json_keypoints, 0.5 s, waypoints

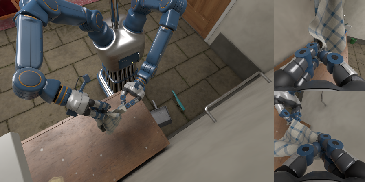R 577 -349 1195, 55 62 -55, 66 7 75, 0, tips 0 -2 114, 17 5 118, -20 7 119. L 555 -247 1039, 44 -89 -12, -87 -45 17, 0, tips 0 5 115, 17 -8 120, -17 -8 120. Camera 742 -346 1675, -31 26 -91, 52 85 7
{"right": {"points": [510.7, -424.3, 1261.0, 570.7, -350.1, 1187.5, 583.9, -348.8, 1202.4], "thumb": [0.0, -1.7, 114.2], "index": [17.0, 4.8, 118.1], "middle": [-20.1, 7.2, 119.1]}, "left": {"points": [502.7, -140.4, 1052.5, 546.7, -251.8, 1040.3, 564.2, -242.7, 1036.9], "thumb": [0.0, 4.5, 115.2], "index": [17.0, -8.2, 119.7], "middle": [-17.2, -8.4, 119.8]}}

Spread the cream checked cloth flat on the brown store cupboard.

{"right": {"points": [518.1, -414.8, 1264.2, 595.1, -355.3, 1193.4, 608.8, -359.7, 1207.3], "thumb": [0.0, 5.4, 109.0], "index": [14.9, -1.3, 114.6], "middle": [-15.2, -1.6, 114.5]}, "left": {"points": [489.9, -115.2, 1153.9, 543.3, -221.1, 1133.5, 558.2, -210.2, 1125.7], "thumb": [0.0, -3.8, 109.5], "index": [15.6, -1.7, 116.4], "middle": [-15.6, -0.7, 115.9]}}
